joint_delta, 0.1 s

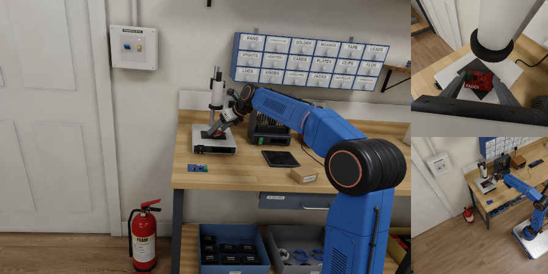R joints 74 8 84 19 51 -31, 557 -796 83, 42 -50 -76, -76 -64 1, 79. Camera 710 260 508, -9 -91 -40, -99 6 8

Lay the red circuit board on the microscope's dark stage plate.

R494516492499489504485
